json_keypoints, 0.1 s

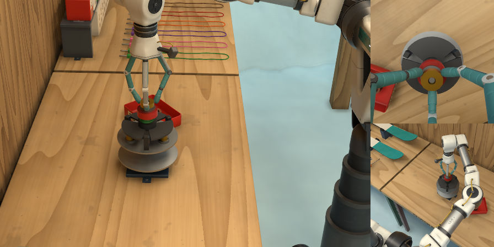R 644 -15 215, 0 0 -100, 91 41 0, 36, tips 0 -25 199, 21 12 199, -21 12 199. Camera 689 1416 1082, -9 -83 -55, -100 9 2
{"arm": {"points": [644.9, -15.1, 334.7, 619.0, -26.1, 214.7, 670.0, -3.2, 214.6], "thumb": [0.0, -25.1, 199.2], "index": [20.6, 11.8, 199.4], "middle": [-20.9, 12.3, 199.0]}}

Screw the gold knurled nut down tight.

{"arm": {"points": [645.0, -15.0, 334.6, 618.7, -16.4, 214.6, 670.7, -14.4, 214.5], "thumb": [0.0, -21.1, 199.2], "index": [21.6, 12.8, 199.4], "middle": [-17.9, 10.3, 199.0]}}
